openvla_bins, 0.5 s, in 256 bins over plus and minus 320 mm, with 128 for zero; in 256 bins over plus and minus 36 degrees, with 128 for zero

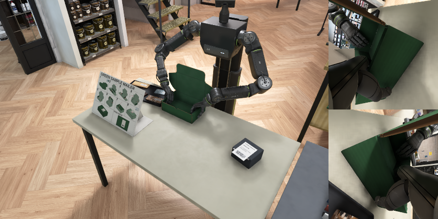R 20 -53 1656, -28 91 30, 78 39 -49, 18, tips 12 26 104, 17 57 104, 3 56 105, -11 56 102, -24 57 92. L 214 41 1533, -21 93 30, 77 34 -54, 18, tips 12 -25 104, 17 -56 104, 4 -55 105, -11 -56 103, -23 -57 91. Base. Camera 1023, -5 -78 -62

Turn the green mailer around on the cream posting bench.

126 117 120 155 146 104 136 128 126 128 128 130 128 128 130 128 128 130 128 128 130 128 128 124 125 198 141 109 0 128 124 128 128 131 128 128 131 128 128 131 128 128 131 128 128 128 128
